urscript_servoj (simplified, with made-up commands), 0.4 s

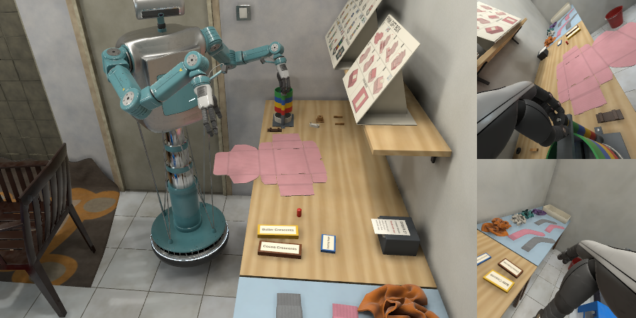R joints 74 14 -46 85 20 -108 85, 612 -133 406, 22 21 -95, 72 -70 2, 96, tips 15 -17 120, 21 110 123, 4 111 122. L joints -39 37 66 105 84 -81 -51, 204 576 213, 2 3 -100, -95 30 -1, 18, tips 15 -31 124, 24 -65 125, 5 -63 124. Torso joints 420. Base. Camera 1591 -772 988, -68 50 -53, 62 79 -5
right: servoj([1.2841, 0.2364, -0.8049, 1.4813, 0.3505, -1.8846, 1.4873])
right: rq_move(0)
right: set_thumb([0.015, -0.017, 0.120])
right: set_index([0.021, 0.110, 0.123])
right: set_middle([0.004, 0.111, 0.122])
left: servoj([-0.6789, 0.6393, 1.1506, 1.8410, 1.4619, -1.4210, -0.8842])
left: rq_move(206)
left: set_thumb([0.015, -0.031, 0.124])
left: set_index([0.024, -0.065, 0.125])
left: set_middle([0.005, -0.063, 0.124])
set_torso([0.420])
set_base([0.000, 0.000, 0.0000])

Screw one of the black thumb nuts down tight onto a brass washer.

right: set_index([0.021, 0.111, 0.121])
left: servoj([-0.6786, 0.6441, 1.1496, 1.8369, 1.4647, -1.4238, -0.8904])
left: rq_move(169)
left: set_thumb([0.016, -0.022, 0.124])
left: set_index([0.024, -0.073, 0.126])
left: set_middle([0.005, -0.071, 0.125])
